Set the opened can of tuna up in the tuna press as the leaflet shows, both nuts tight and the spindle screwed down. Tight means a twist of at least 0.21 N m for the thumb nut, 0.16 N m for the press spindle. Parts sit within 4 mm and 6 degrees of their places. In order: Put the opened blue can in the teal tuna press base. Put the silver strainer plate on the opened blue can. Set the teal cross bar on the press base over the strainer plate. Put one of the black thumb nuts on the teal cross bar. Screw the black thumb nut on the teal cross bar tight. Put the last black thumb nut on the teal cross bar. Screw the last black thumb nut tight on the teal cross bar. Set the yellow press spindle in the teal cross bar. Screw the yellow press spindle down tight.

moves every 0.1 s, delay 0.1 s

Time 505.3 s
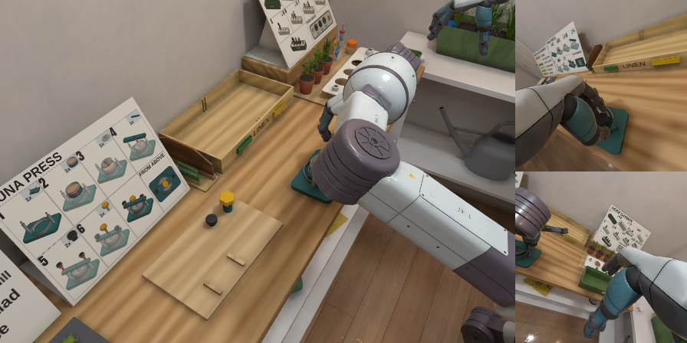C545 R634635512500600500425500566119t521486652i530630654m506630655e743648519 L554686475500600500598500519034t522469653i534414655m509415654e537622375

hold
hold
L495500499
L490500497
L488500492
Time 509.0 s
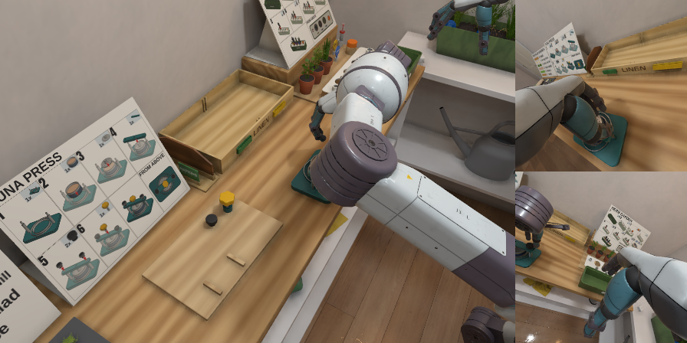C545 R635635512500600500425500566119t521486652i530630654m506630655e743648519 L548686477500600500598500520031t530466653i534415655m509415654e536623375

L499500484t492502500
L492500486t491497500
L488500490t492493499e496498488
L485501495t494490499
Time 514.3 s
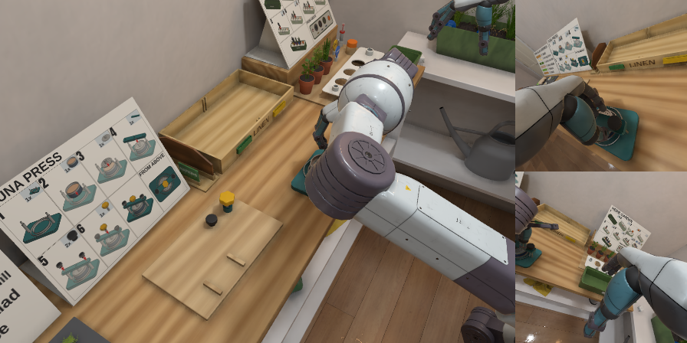C545 R634634511500600500425500566119t521486652i530630654m506630655e743648519 L550687468500600501598500519034t518469653i534415655m509415654e534622369

L504501515
L501500505
hold
hold
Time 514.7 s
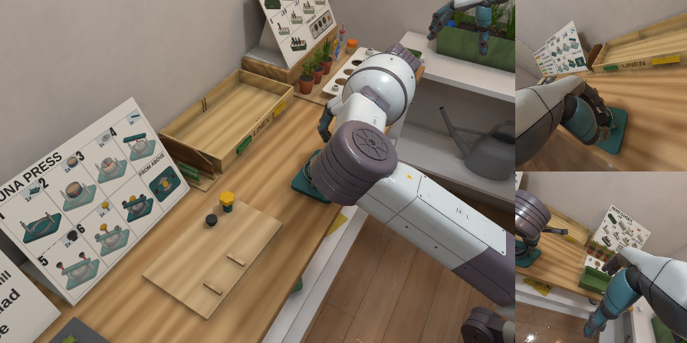C545 R634635512500600500425500566119t521486652i530630654m506630655e743648519 L554687475500600500598500519034t521469653i534415655m509415654e536623375

L500500500500502500500t500498500i500502500m500502500
L500500501500504500500t500495500i500505500m500505500
L500500500500505500500i500508500e500496496
L500500499500506500500t500496500i500505500m500505500
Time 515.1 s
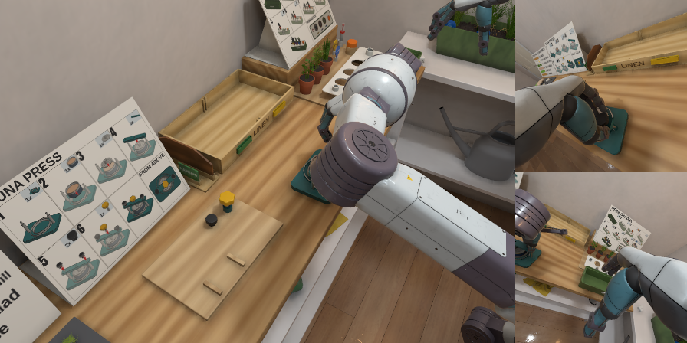C545 R634635512500600500425500566119t521486652i530630654m506630655e743648519 L554687475500600500599500517030t521467653i534417655m509417655e536623375

L500500499500511500500t500496500i499500500m500505500
L501500499500518500500t500496500m500505500
L500500499501532499500t500497499i499504499m500502499e485506469
L500501499501546499500t501488496i499510498m500506497e479511455
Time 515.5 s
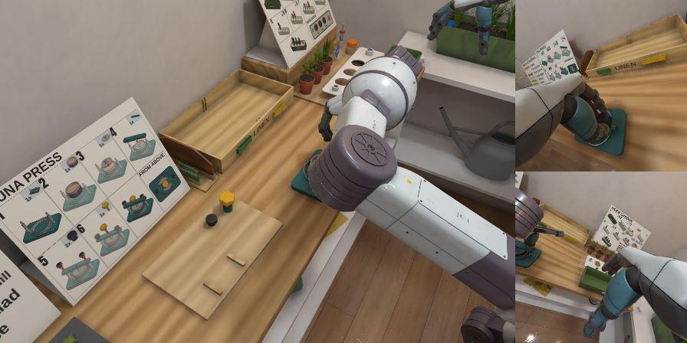C545 R634635512500600500425500566119t521486652i530630654m506630655e743648519 L554687475500600499600500501022t522463654i533419655m509422655e534623371

L500500499501553499500t501481494i499513497m500509496
L500500499501553499500t502479493i499513496m500510495e478521449
L500500499502546499500t502477492i498514495m499511495
L500499499502539499500t502476492m499512495
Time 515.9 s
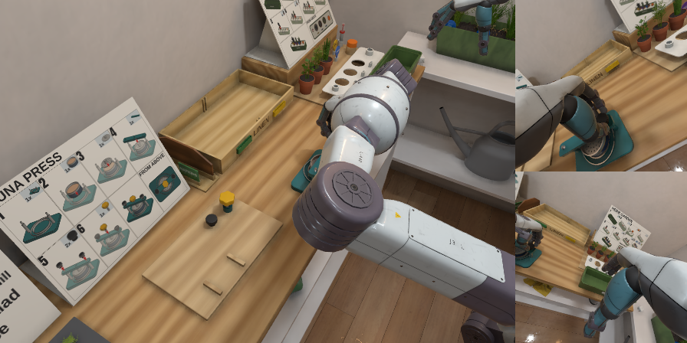C545 R634635512500600500425500566119t521486652i530630654m506630655e743648519 L553687474499600499578500437019t522461653i534421655m509422654e526628353

L500499499501535498500e489521473
L500499500501534498500
L500499500501533498500
L500499500501533499500e493521488
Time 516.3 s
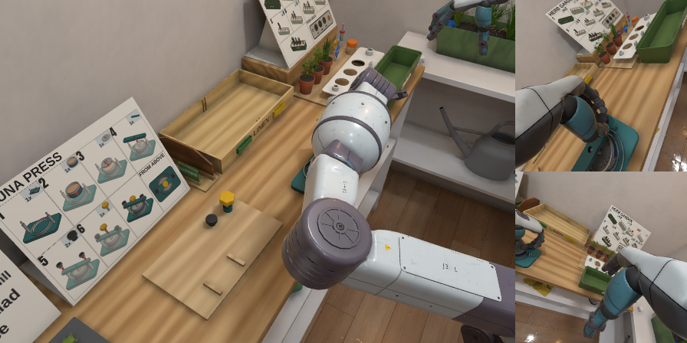C545 R634635512500600500425500566119t521486652i530630654m506630655e743648519 L553687474499600499536500407019t521461653i534421654m508423654e521637341

L500499500500534499500
L500499500500534499500
L500499500500534498500e496522505
L500499500500534499500
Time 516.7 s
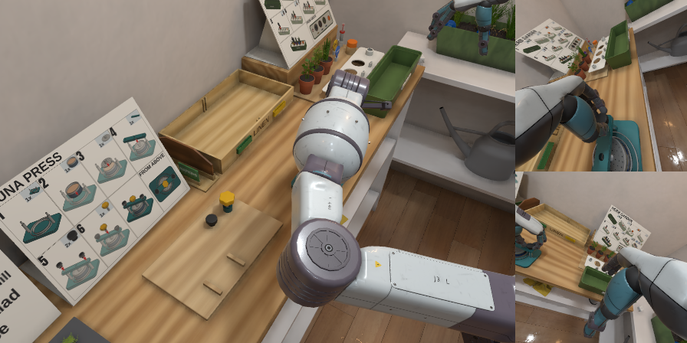C545 R634635512500600500425500566119t521486652i530630654m506630655e742648519 L553687474499600500488499401019t521461653i534421654m508423654e519646339

L500499500500534499500
L500499500500534499500
L500499501500534499500e502517525
L500499501500534500500
